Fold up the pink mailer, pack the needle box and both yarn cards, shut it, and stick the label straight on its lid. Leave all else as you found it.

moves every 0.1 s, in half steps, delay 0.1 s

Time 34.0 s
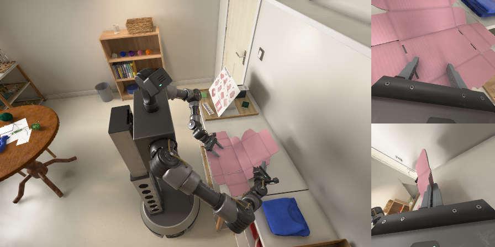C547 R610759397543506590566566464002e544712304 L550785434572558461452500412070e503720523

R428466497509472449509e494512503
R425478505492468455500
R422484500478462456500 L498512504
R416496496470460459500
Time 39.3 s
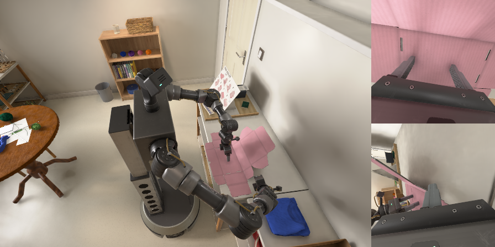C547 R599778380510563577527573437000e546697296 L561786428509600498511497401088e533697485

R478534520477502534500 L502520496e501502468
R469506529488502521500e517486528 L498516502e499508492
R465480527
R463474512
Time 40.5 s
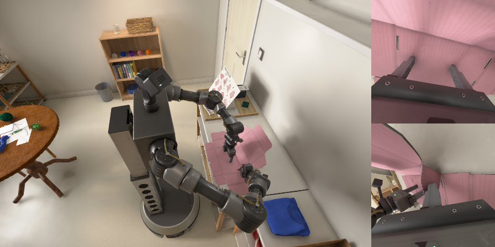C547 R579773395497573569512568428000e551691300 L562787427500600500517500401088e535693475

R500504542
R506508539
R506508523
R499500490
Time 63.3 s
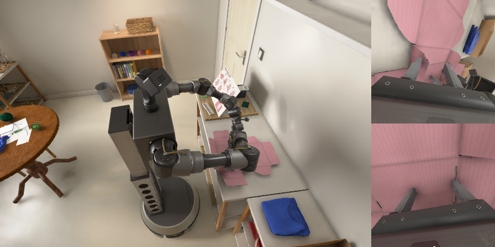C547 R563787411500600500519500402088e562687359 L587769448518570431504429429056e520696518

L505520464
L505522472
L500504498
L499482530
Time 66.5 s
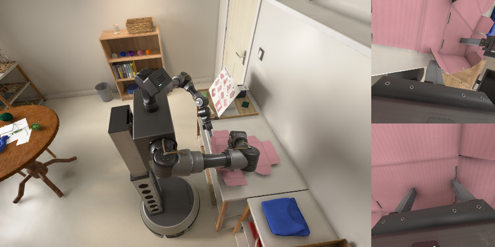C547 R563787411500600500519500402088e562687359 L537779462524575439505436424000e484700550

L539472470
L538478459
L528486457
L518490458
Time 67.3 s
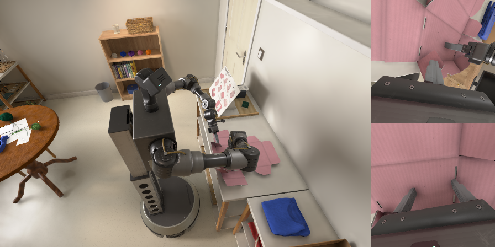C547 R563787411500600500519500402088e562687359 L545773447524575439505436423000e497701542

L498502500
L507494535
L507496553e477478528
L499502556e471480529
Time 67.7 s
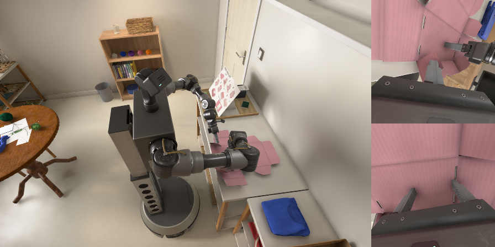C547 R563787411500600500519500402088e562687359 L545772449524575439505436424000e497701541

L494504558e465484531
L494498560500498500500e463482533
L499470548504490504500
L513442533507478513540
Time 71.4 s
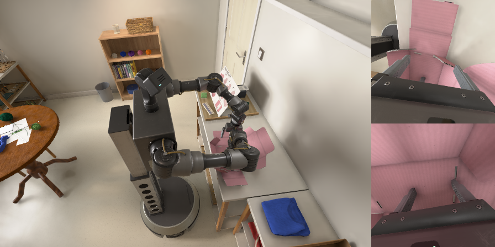C547 R563787411500600500519500402088e562687359 L566766456485599500599515501109e536671492

L474500497
L482502498
L492502499
hold
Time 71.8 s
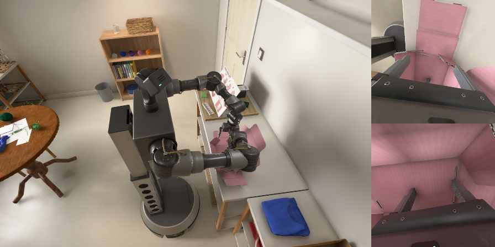C547 R563787411500600500519500402088e562687359 L561766455485599500599515501109e535671496

hold
L489506505500508496500
L479512510499516492500
L481516510499514488500
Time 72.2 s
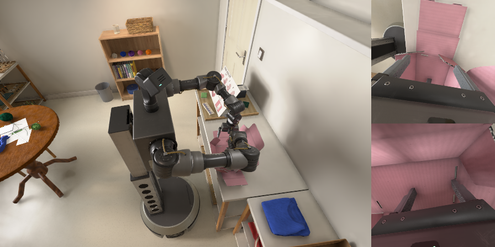C547 R563787411500600500519500402088e562687359 L559766456487599501599513498109e535670497

L491518505499506486500
L498518500499502490500
L500516498500500498491
L505514488500494502500
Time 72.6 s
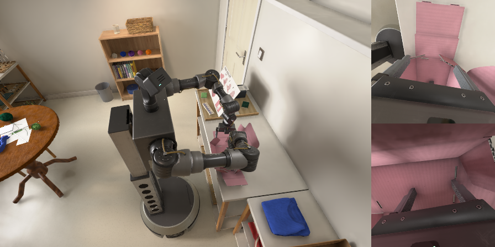C547 R563787411501600500519500402088e562687359 L558768457496600501600504493109e533671503

L510514479500486502481
L517516471498478498500
L519516470499476494500
L517518473499476492500
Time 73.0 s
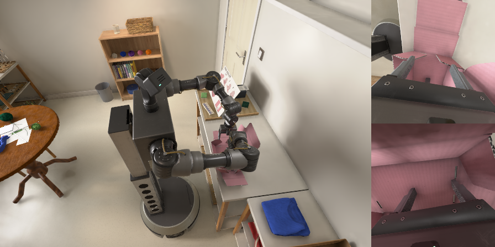C547 R563787411501600500519500402088e562687359 L560768453496600500600504503089e534672499

L512520477499478494500
L506520484500486498500
hold
hold
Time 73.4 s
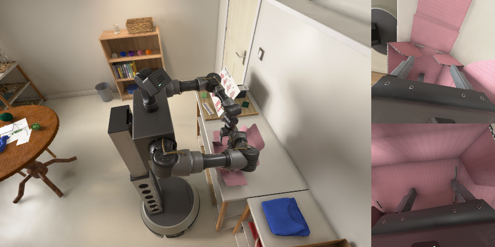C547 R563787411501600500519500402088e562687359 L562768449502600501599498516090e535674496

hold
R500492500
R498466500500500502460
R496414504500500500460
R491370505500500500460
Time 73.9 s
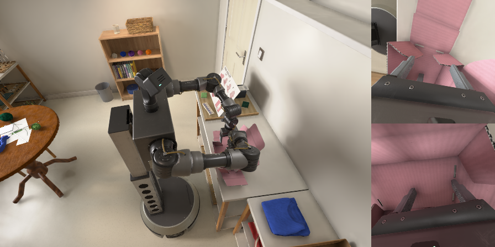C547 R562786411500600500519500402088e562685359 L562768448502600501599498516090e535674496

R490350501500500500460e511378487
R491356487504500502460e505384468
R503394448522502504460 Le500504496
R515434411544506506463
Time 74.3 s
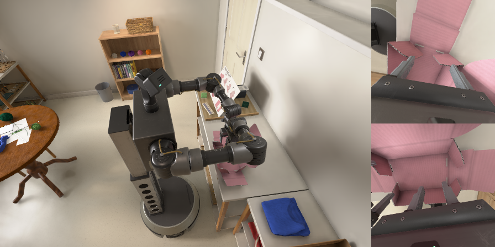C547 R560760411501600501519500402044e564664354 L562768448502600501599498516090e535674496

R523468384556508507500 L500516500499498506503
R524486374560508506500
R526492372562510506500
R527492370562510504500
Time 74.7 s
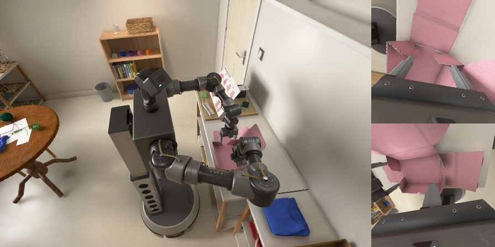C547 R563747390498593536514535408000e558666307 L563768448502600501599498516092e535673496

R531504370564510504500
R532524373566510504500
R532564401556508503500
R527610446540506502500e476562494
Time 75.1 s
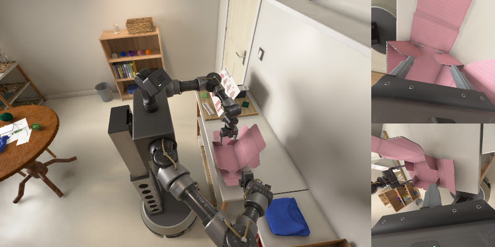C547 R569748363499569573506573432000e529678270 L562768448502600500599498516092e535673496

R518630506524504500500
R509624557
R504586565 L498516504500500504500
R502540536
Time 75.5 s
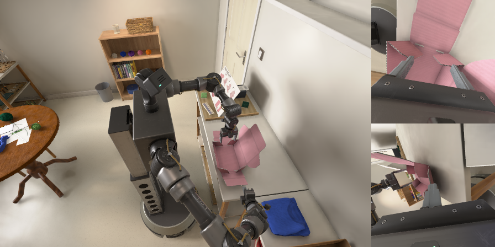C547 R572770361501553585504585447000e529692273 L563768448502600500599498516092e535673496

R501510510
hold
hold
hold
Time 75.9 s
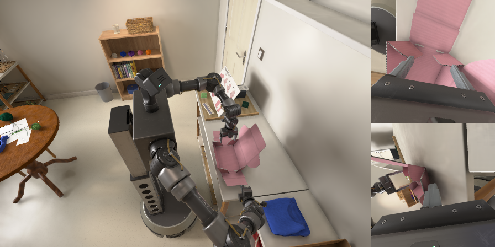C547 R572775366501553585504585447000e531696277 L563768448502600501599498516092e535673496

hold
R504502502
R506502503
hold
R502502502
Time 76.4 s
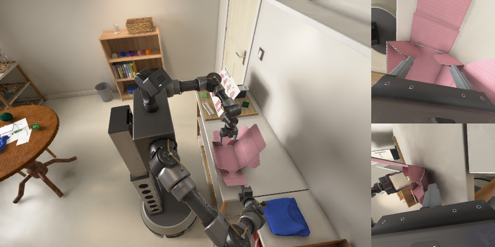C547 R573775366501553585504585447000e531696277 L563768448502600500599498516092e535673496

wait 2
R500474516500504500500 L500516500500496502500
R501446534500508496500 L500516496500494498489
R499430554501514492500 L500516496500494498500
R497428568501518490522 L500518496500496496477
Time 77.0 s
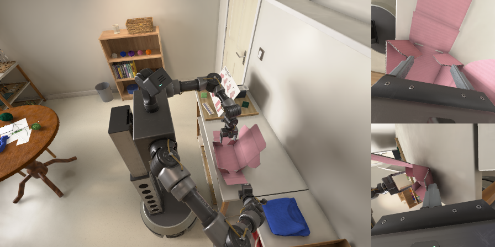C547 R573772368503553585503585447000e531694276 L563768448503600501598497517092e535673496

R495446574501520488500 L500518496501494492500
R497468572501520488540e513510515 L503520494501490488490
R496492562503518490540 L502520496503490486500
R499502550505516490530 L502518496503490486500
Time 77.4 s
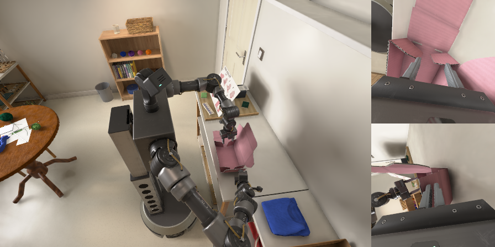C547 R572759383520552583503585447015e531694276 L563770447511599502597489522057e535674496

R499506528505510494500 L500516498503494492500
hold
L498514502
hold
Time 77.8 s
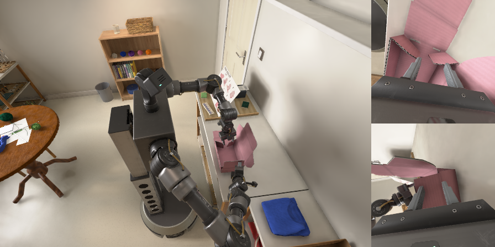C547 R571759390529548583503586449044e532698279 L564770446518598505595481526057e535675494

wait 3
R500502502
hold
hold
R499510514500506496520 L498516502500496498495
R499518526501510494500 L496518502501494494488
R498522538491512491500 L494518501502492496500
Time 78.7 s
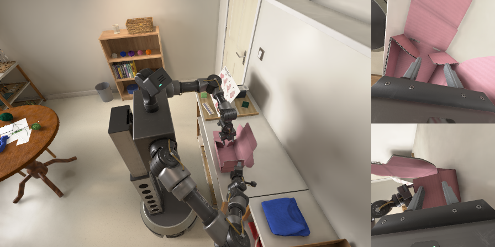C547 R571760391531547582503586449045e532699279 L564770446521598506594479528057e535675494

R500522542477516488513 L492520501502490500484
R498522542457516486500 L490520503500490502500
R496520538443514484505 L489518505500492504500
R497522530437510484500e584478607
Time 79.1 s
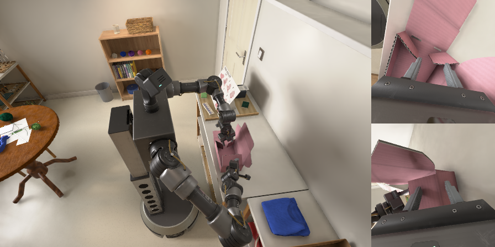C547 R570765399544559567504574433056e537705288 L563771445522597508591477534048e535676493

R495528526437506486500e601450638 L498512504
R498528516441504488500e604424675
R503524510443504486500e591422706
R506522505447504487500e558438715
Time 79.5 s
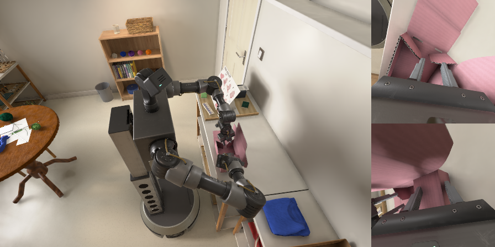C547 R569770403553577537506540408056e555696314 L562772446521597508591477535040e535677493

R508522503451502489500e525456701
R508528499455502492494e503468671
R507534493464504495500e491480630
R505534486474502497490e490490579
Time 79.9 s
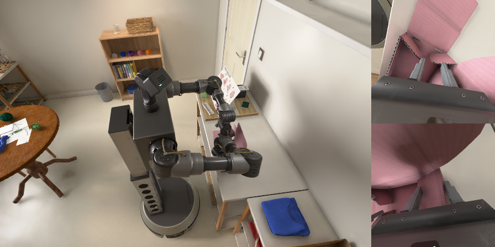C547 R570775404559580512508509401055e563687352 L562772446521597508591477535040e535677493

R504526480486502499500e497500530
R504516478494500499484e500502500
R504506478498502498500
R504500480500500498467
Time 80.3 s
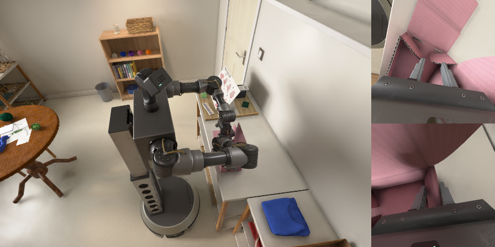C547 R570779400560580505507500400031e561686361 L562772446521597508591477535040e535677493

R503498488500500498500
hold
hold
hold
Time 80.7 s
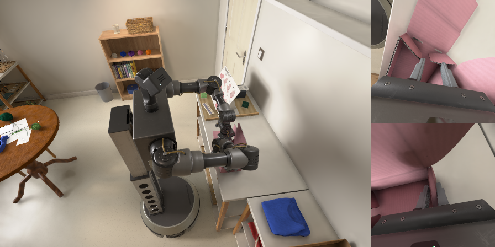C547 R570779399561579506507502400017e562686359 L562771446521597508591477535040e535677493

hold
hold
hold
hold
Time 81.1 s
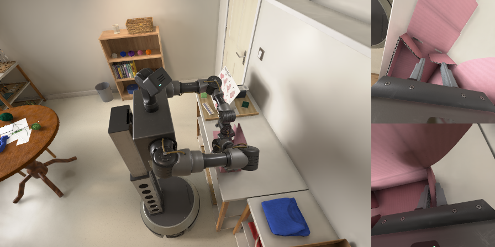C547 R570778398561579506507502400014e562686359 L562771446521597508591477535040e535677493

hold
hold
hold
hold
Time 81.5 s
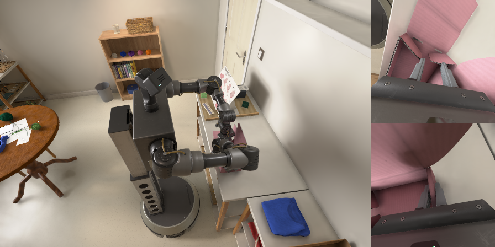C547 R570778398561579506507502400013e562686359 L562771446521597508591477535040e535677493

hold
hold
hold
hold
